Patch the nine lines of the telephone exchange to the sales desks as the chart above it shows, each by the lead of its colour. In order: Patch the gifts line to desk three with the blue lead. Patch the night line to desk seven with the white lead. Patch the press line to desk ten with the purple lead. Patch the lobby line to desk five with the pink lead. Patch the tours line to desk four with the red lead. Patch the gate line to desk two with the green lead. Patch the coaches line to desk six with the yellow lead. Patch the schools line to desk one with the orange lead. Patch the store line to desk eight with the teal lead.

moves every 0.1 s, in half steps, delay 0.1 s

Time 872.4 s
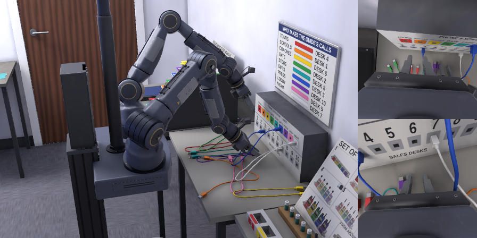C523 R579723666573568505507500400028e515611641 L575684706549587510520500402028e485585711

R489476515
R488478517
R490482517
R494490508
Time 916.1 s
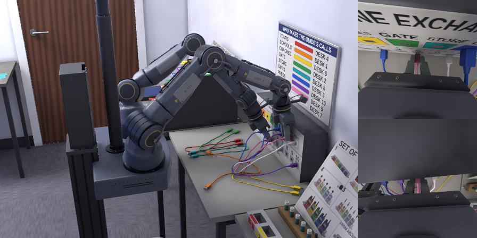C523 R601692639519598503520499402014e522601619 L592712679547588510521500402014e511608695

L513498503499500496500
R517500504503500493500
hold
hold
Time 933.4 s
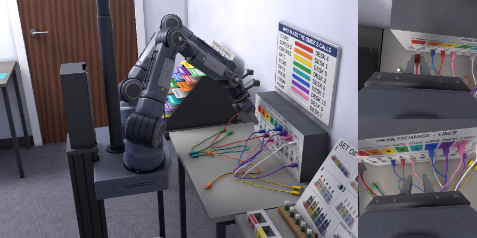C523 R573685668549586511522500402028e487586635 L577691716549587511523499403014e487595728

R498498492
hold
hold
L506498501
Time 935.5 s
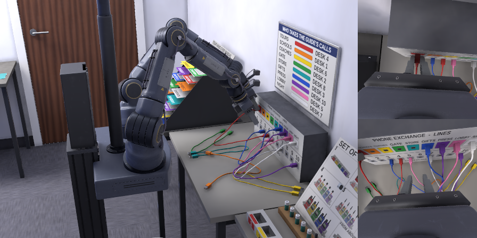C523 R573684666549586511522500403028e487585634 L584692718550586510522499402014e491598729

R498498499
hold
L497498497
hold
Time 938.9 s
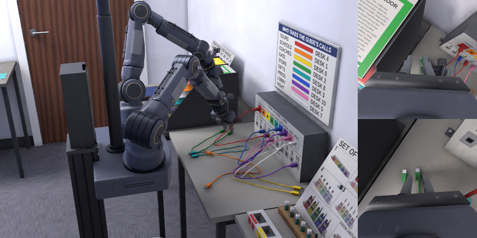C523 R553725730531587539578500438028e501622659 L540671743537586534568500426028e452577724

hold
hold
R500498498
R500498498500500500472
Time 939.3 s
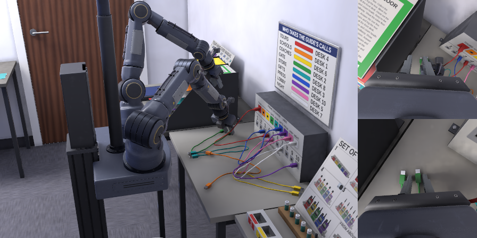C523 R554727730531587539578500438028e502624659 L540671743537586534568500426028e452577723

hold
hold
R498498499
hold
hold
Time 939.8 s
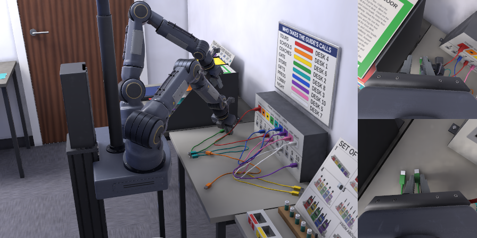C523 R554727730531587539578500438014e502624659 L540671743537586534568500426028e452577724

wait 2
R494486493
R489470488500502500500
R481444482500504500500
R473424471500506500500 L498498499
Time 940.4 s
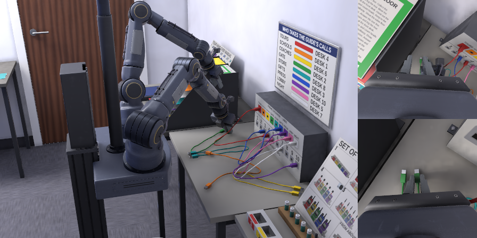C523 R552723729531587539578500437014e499618658 L540671743537586534568500426028e452577724

R469412456500514500500
R471412439500522500500 L497500497
R477424419500532500500 L499510494
R487438402498540500500 L500526490
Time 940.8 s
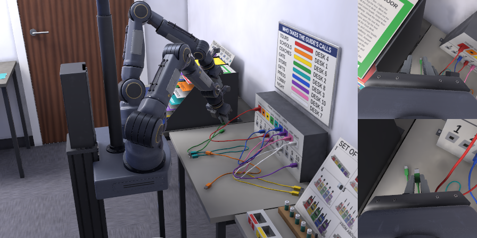C523 R546706719536586536570501428014e487600652 L540671743537586534568500426028e453578724

R512456392498544500500 L502552483e536514514
R537474395498546500500 L503574477
R554490405500544500500 L502594473
R556496415500538500500 L503602469
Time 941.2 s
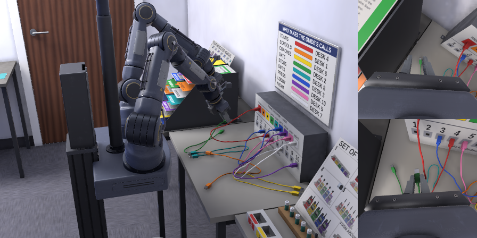C523 R550698697544587522544501410014e479594648 L541684740537586534568500427028e464581726

R543500439500528500500 L501596471
R527500459498518499500 L500586473
R512498481498508499500 L500560482
L499538486
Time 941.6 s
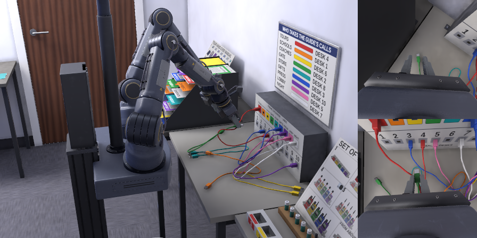C523 R559698686548587514527500404014e480595649 L541704734537587534568500426028e479588727

R500498498 L498516492
hold
hold
L498508499503496497500
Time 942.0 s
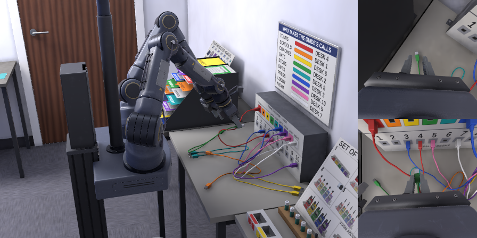C523 R559698686548587513527500404014e480595649 L541707733537586534568500426028e481590727

L499520496508490492500
L501540494519482483500
L502554491527476475500
L504564491525478476500
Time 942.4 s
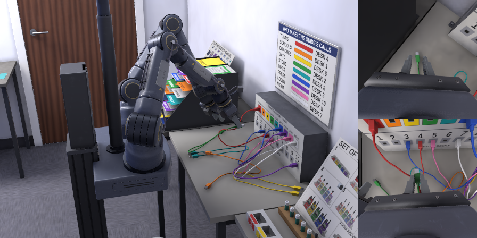C523 R559698686548587513527500404014e480595649 L541714733540580546575501433028e493599726

L505562495520484481500
L502548501512490489500
L501532504505496495472
L501514504
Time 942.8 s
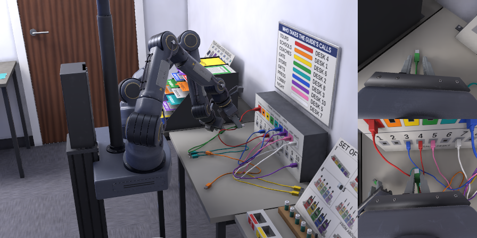C523 R559698686548587513527500404014e480595649 L543725733543568559581499442028e506613725

hold
hold
hold
hold
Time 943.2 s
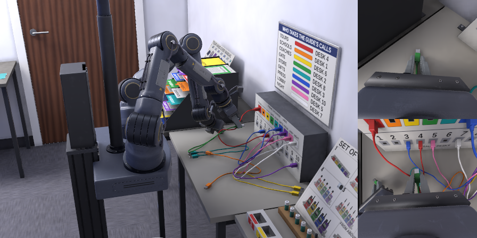C523 R559698686548587513527500404014e480595649 L543727733543568559581499441014e506614725

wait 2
R504494491 L497488495500502500500
R510490481 L498474490500506500500
R523482466502504500500 L503452479500514500500
R533476455502506500500 L510438465500522500500
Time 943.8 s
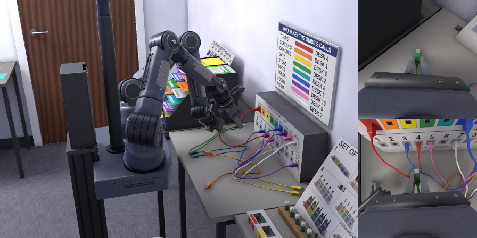C523 R562696683548587513526500403014e482593646 L543722731546568557578499437014e503609724

R537472448500506500500 L529440448500538500500
R535474449 L550452433500552500500
R526480461500504500500 L566468429500558500500
R515488476 L574478431500558498500
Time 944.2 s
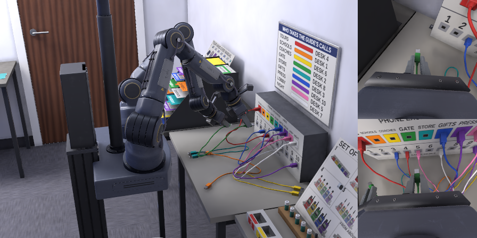C523 R569691673548587512522501403014e486589640 L552712719562569538553500415014e497601723

R507492488 L583490444500552498500e501504504
L585498462500542498500e511514504
L581502479500528500500e516518500
L567502495500516500500e518518498
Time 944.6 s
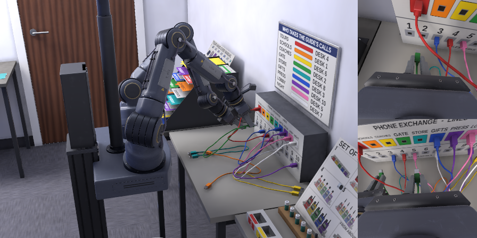C523 R570691672549587511522500402014e487589639 L570711710571568518525499403014e498603724

L550502503e515514494
L531500503e511510495
L515498503e505506497
Le502502500
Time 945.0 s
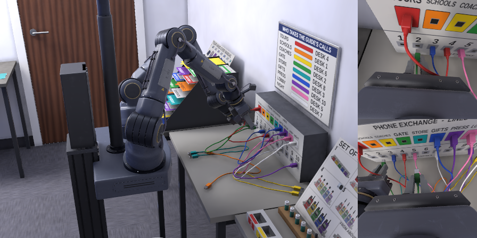C523 R570691672549587511522500402014e487589639 L578711711571568515522499402014e500604723

hold
hold
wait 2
L498500499
hold
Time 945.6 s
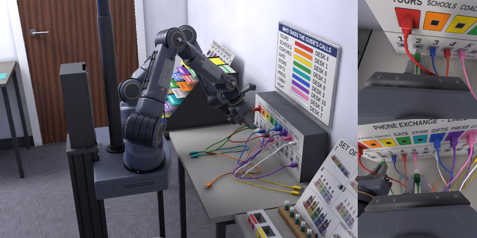C523 R570691672549587511522500402014e487589639 L578711711572568516522499403014e500605723

hold
hold
L506502501
L515504505
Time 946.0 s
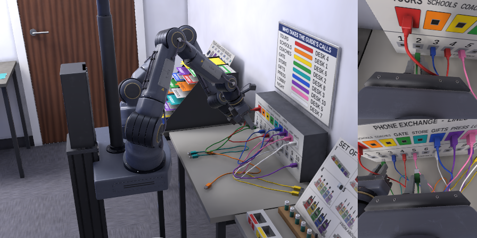C523 R570691672549587511522500402014e487589639 L578712711572568516522499402014e501605723

L520504506
L517500504500500498500
hold
hold
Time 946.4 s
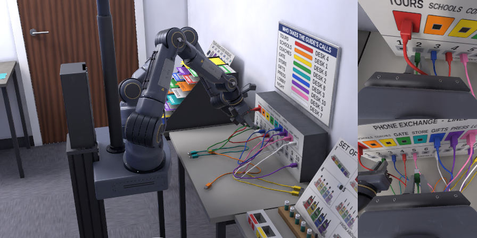C523 R570691672549587511522500402014e487589639 L581712712572568515522498402014e502607723

L502498500
hold
hold
L506498501
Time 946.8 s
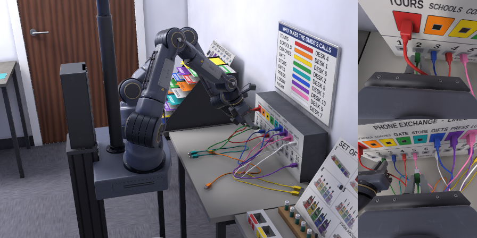C523 R570691672549587511522500402014e487589639 L581712712572568515522498402014e502607723

L511498502
L515498503501500498500
L517498504
L522498505501500496500e509508494
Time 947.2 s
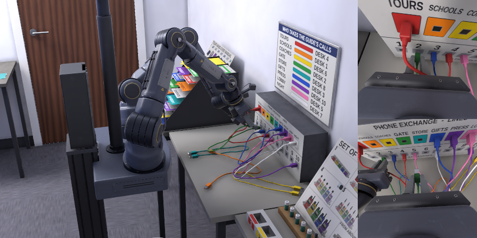C523 R570690672549587511522500402014e487589639 L583713712572568515522499402014e502607723

L524498505e509508494
L524498505
hold
hold
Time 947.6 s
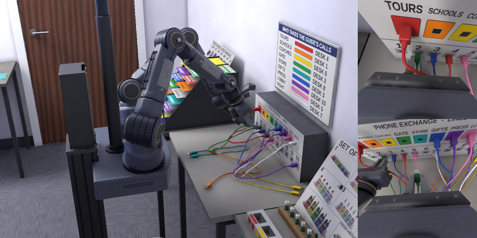C523 R570691672549587511522500402014e487589639 L584713712572568515522499402014e503607722

hold
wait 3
L506498501
L500498498
L498496499
